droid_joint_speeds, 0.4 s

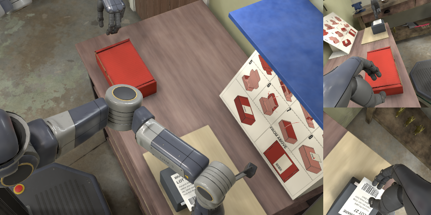R joints -10 69 80 82 -67 -99 22, 462 -380 879, 0 64 -77, 0 -77 -64, 26, tips 15 27 125, 24 67 125, 6 68 125, -10 40 66, -21 39 60. L joints 55 61 -61 62 97 -104 -63, 463 291 902, -31 -16 -94, -26 96 -7, 34, tips 15 -23 124, 24 -72 125, 6 -72 125, -10 -40 65, -21 -39 59. Torso joints 558. Base. Camera 210 -648 1878, 24 48 -84, 90 -45 0

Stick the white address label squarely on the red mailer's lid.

[0.04, -0.06, 0.04, -0.06, 0.05, 0.07, 0.01, 0.73, 0.000, 0.000, 0.000, 0.000, 0.000, 0.000, 0.000, 0.000, 0.000, 0.000, 0.000, 0.000, 0.000, 0.000, 0.000, 0.01, 0.01, -0.03, 0.00, 0.02, 0.02, -0.01, 0.58, 0.000, 0.009, 0.002, 0.000, -0.005, 0.002, 0.000, -0.006, 0.002, 0.000, 0.000, 0.000, 0.000, 0.000, 0.000, 0.001, 0.000, 0.000, 0.000]
